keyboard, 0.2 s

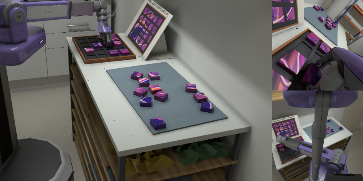R -135 788 1930, 0 100 0, 35 0 -94, 44, tips 16 14 122, 24 74 123, 6 74 123, -8 29 64, -17 31 56. Base. Camera 827, 3 50 87, 100 -5 0

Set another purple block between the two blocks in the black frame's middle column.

> f1 x15 thumb -1 -5 2 index 0 4 1 middle 1 3 1
